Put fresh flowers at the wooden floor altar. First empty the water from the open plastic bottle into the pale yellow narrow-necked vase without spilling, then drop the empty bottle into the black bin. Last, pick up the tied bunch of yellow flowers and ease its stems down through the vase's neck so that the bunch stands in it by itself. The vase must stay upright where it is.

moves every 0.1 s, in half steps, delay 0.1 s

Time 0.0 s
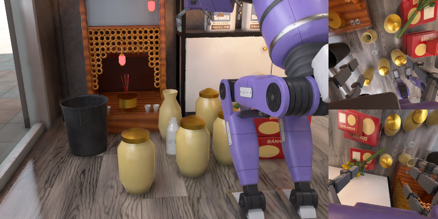C519 R575523666500600500400500491128e656472643 L535535651500600500600500509128e471484597

hold
L499506498501498502500
L498514496502494504495
L497528493504488505500
L495544489508482507495
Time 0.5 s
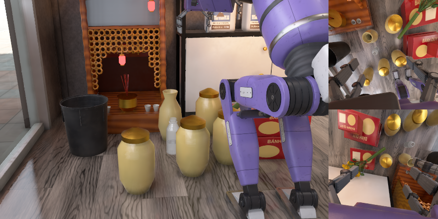C519 R575523666500600500400500491128e656472643 L534537650498600501599502512123e471485596

L496558486509476511500
L495568485511472515500
L494572483511472515497
L494572483511472515495
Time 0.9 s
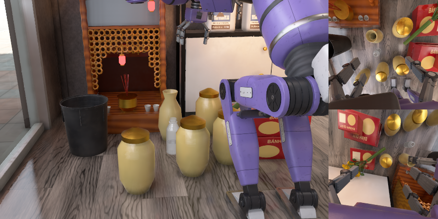C519 R575523666500600500400500491128e656472643 L533551647488599508594509532119e471489596

L494572481512470517500
L492572482512470517500
L493572484511470515500
L494572483511470515495e518544511
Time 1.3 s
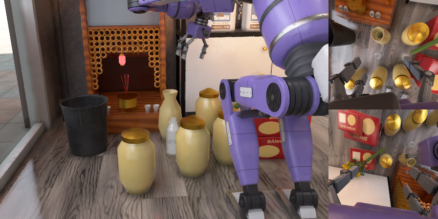C519 R575523666500600500400500491128e656472643 L532568643474596512583516554116e473499597

L494574481512470517500
L494572481514470516500
L494572481511470515497
L494572481511472515495
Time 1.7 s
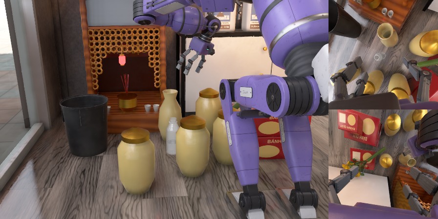C519 R575523666500600500400500491128e656472643 L530584639460591512565519574109e478510600

L494574481511472515500e534548511
L494572481511470515500e536532521
L494570483512470517500e541524528
L494570483514470516495e544522529
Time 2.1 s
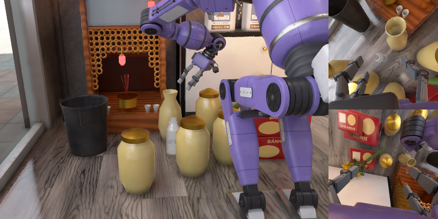C519 R575523666500600500400500491128e656472643 L529601635447584509544519588106e485520602

L495572480513470514500e545522526
L494572481510472513500e547530521
L494572481511472515500e549536515
L495572480511470515495e551538512
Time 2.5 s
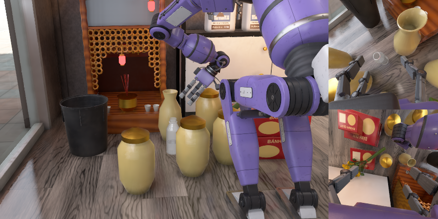C519 R575523666500600500400500491128e656472643 L527617631435576502520514597101e496526608

L495570480511470515500e550546499
L494570481513470514500e547554487
L494566483512474512500
L497558484509478509500
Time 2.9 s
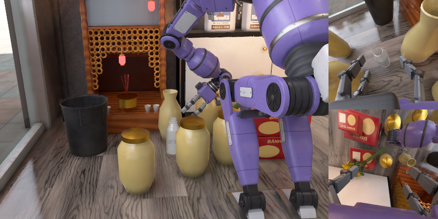C519 R575523666500600500400500491128e656472643 L526633627427568493495506600096e508537608

L499544487508482507500
L499530492505488506500
L500516496
hold
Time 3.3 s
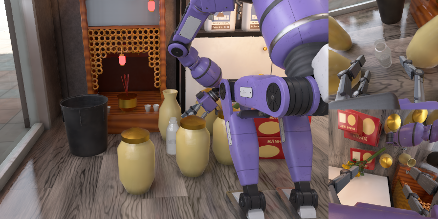C519 R575523666500600500400500491128e656472643 L525642624424564486483500598096e516545605

L500500500502500499500
hold
hold
L496506500
L489514500
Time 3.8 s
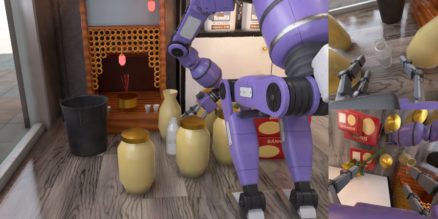C519 R575523666500600500400500491128e656472643 L525642624424564487483500598096e516546605

L479530498
L468544497
L460554494499500498500
L458556495
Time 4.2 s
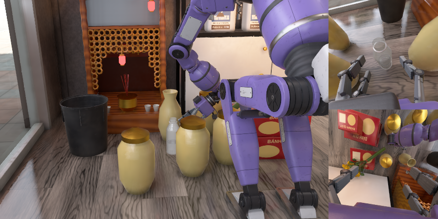C519 R575523666500600500400500491128e656472643 L520649624424564486482500598096e517548603

L461550496
L464542494
L470532496
L474524496
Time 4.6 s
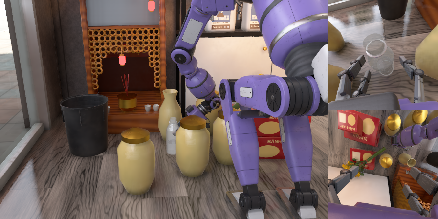C519 R575523666500600500400500491128e656472643 L511660623425564486482501598096e519553599

L481516498
L488510499
L493506499
hold
